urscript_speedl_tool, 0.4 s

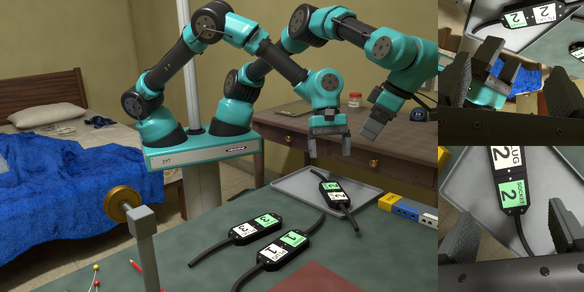R 281 366 897, 0 92 -39, -100 1 2, 79. L 367 280 837, -37 89 25, -54 1 -84, 85. Camera 1283, -2 34 94, 100 7 0

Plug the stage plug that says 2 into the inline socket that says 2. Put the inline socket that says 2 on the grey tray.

halt
